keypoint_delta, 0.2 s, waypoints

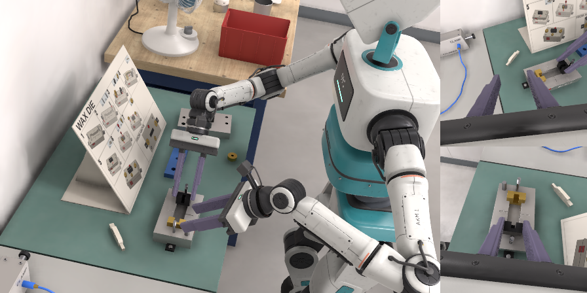R 40 1087 1114, -11 74 -66, -99 0 17, 38. L 59 975 925, -71 64 29, 38 0 93, 56. Base. Camera 1150, 8 63 77, 99 -13 0

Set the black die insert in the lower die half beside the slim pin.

R500504500490500502510500498 L500500500500500500500500500 B500500500
